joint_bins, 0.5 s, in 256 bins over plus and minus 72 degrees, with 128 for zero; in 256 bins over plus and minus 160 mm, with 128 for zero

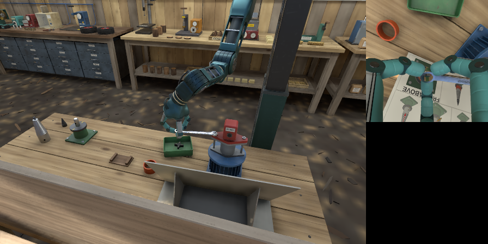R joints -79 31 69 -39 -89 -107, 237 466 195, 0 0 -100, -100 -6 0, 13, tips 0 -13 134, 13 7 134, -14 8 134. Torso joints 834. Base. Camera -11 1066 692, 29 -78 -56, -94 -34 -1

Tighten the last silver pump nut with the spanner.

129 131 122 129 132 126 0 128 128 128 128 128 128 128 128 128 128 128 128 128
